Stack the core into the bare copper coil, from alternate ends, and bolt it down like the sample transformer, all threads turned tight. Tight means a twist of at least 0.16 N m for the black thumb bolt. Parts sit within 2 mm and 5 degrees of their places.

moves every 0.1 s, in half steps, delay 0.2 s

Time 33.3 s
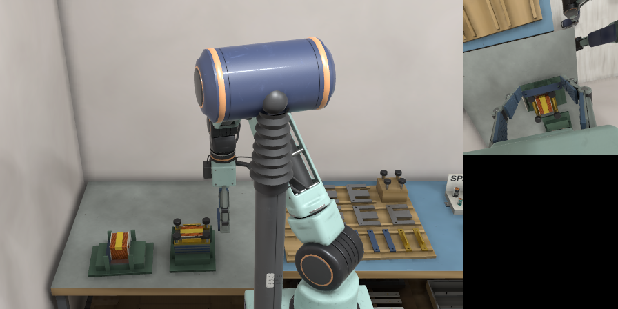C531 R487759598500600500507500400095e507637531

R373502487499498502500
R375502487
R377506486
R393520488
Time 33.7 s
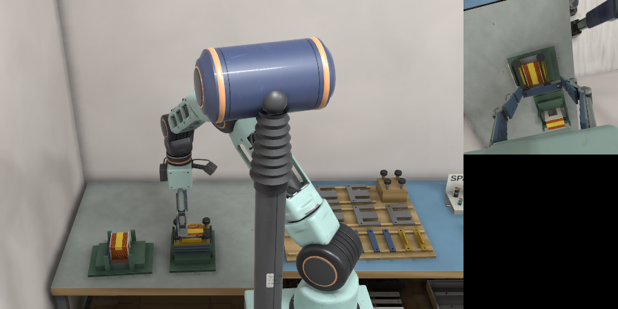C531 R459759595500600500508500400095e495645530

R414536491501498503500
R448540496
R479534499
R496520500
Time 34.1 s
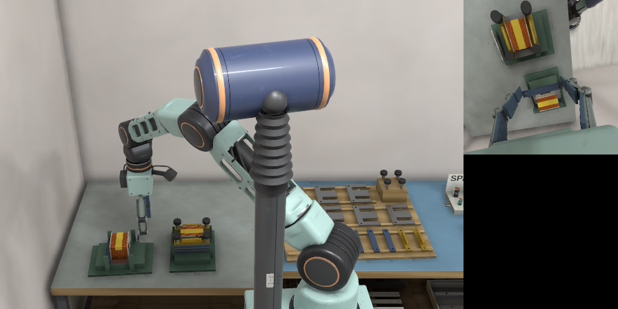C531 R437765593500600500508500400095e485656532

hold
hold
hold
hold
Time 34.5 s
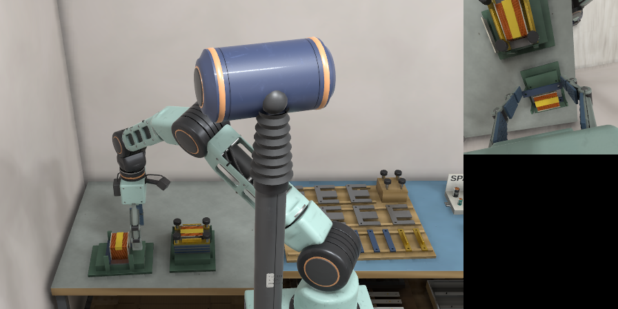C531 R436768593499600500508500400095e484657532

R503512499501500498500
R501524496
R501530496
R501530498
R500530500
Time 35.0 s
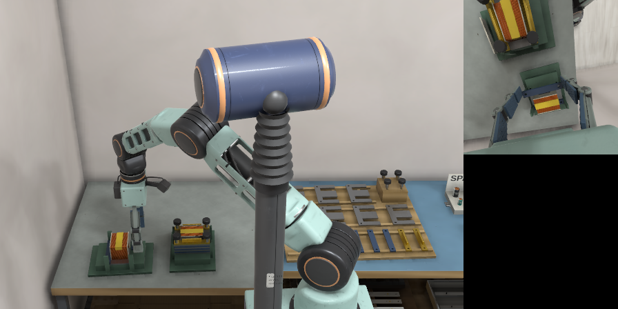C531 R436772593500600500508500400095e483658533

R500530500
R500526500
R500520500
R502514501
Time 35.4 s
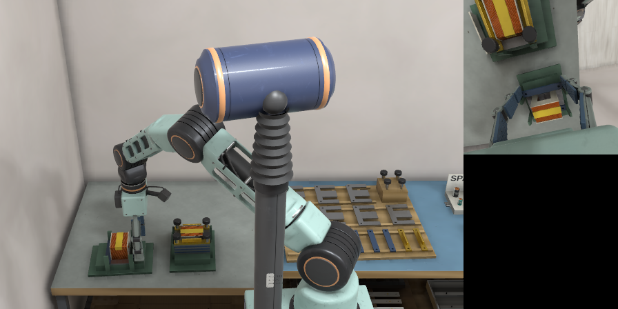C531 R436778593500600500508500400096e481661534

R499506502500500500510
R500500500500500500507
R500500500
hold
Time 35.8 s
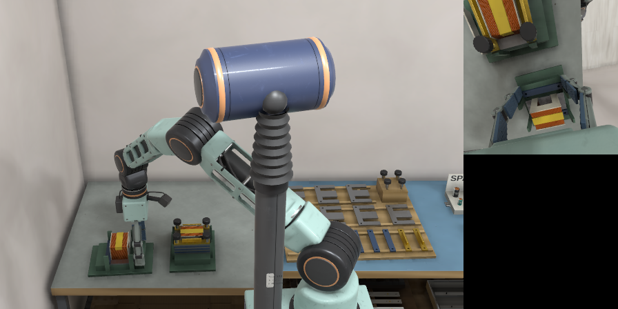C531 R436781593500600500508500400102e481662534

hold
hold
R500482500
R502460501500498500500e506482485
R509434505500492500500e516468485
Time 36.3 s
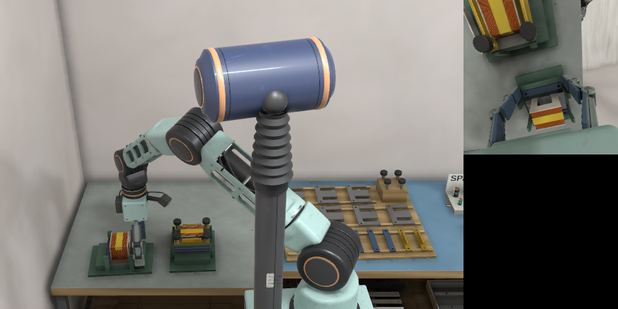C531 R436781593500600500508500400103e481662534

R517418511500484500500
R539420527500466500500
R559436541500448500500
R571466550498438499500
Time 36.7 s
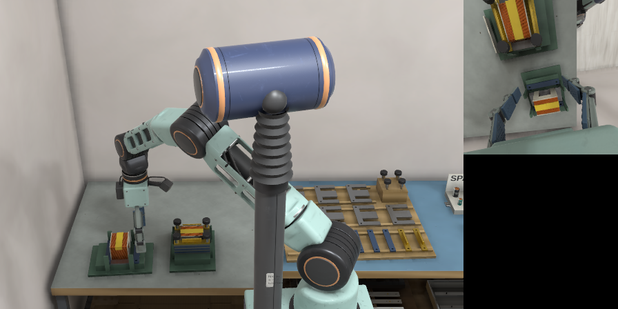C531 R439765595499600501518501402103e487653532

R573488551498436499500
R573500551501436498500
R573500551501436498500
R573500551500436500500
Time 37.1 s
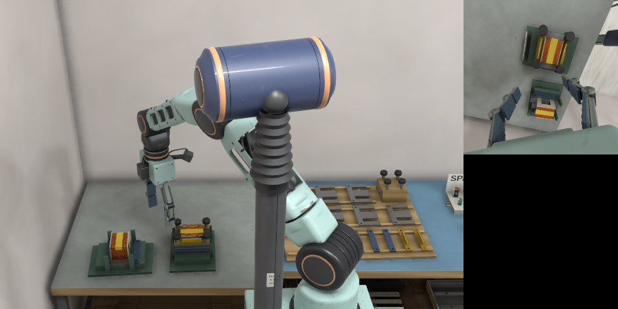C531 R455759605500600500560501420103e498648540

R573500551500436500500
R573500551500436500500
R571500550500434500500
R573500551500436500500
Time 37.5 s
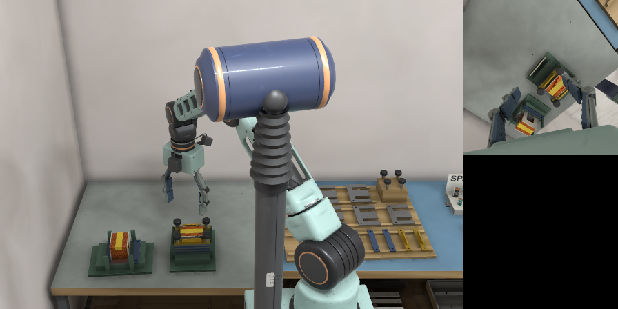C531 R471759616500600501591501458103e507647548

R573500551500436500500
R573502551500436500500
R573500551500436500500
R573500551500436500500
